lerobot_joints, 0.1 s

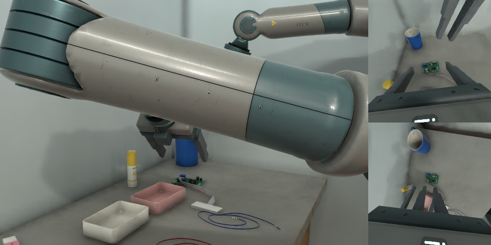R joints 121 -18 -109 56 -53 64 -75, 626 306 179, 19 30 -93, -56 -74 -36, 22. L joints -30 108 23 116 105 -28 -6, 620 379 96, 60 -44 -67, -59 -81 0, 108. Torso joints 541. Camera -239 615 329, 95 -26 -17, -27 -96 0
{"right_j1.pos": 120.8, "right_j2.pos": -18.2, "right_j3.pos": -109.2, "right_j4.pos": 55.6, "right_j5.pos": -53.4, "right_j6.pos": 64.2, "right_j7.pos": -75.3, "right_grip.pos": 17, "left_j1.pos": -29.8, "left_j2.pos": 108.5, "left_j3.pos": 23.0, "left_j4.pos": 116.5, "left_j5.pos": 104.8, "left_j6.pos": -27.9, "left_j7.pos": -5.5, "left_grip.pos": 84, "t1.pos": 540.8}

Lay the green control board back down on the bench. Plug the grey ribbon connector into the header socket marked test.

{"done": true}
